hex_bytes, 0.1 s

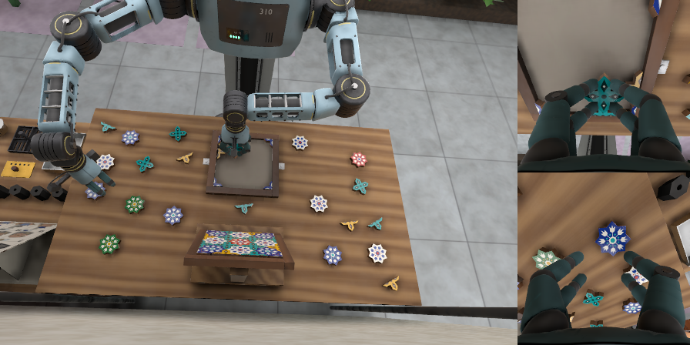R -413 835 338, 4 100 3, -78 1 62, 53, tips 19 -35 131, 19 35 131, -19 34 131, -19 -34 131. L -9 848 477, 1 100 0, -100 1 3, 12, tips 19 15 130, 19 -14 131, -19 -14 130, -19 15 130. Base. Camera 897, 7 91 42, 100 -8 0

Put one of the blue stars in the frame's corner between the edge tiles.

83182F81E7F67FC7DF86E8008008008008008008008008008008008008037FD80D800800800FFB800800800800800800800800800800800800800800800
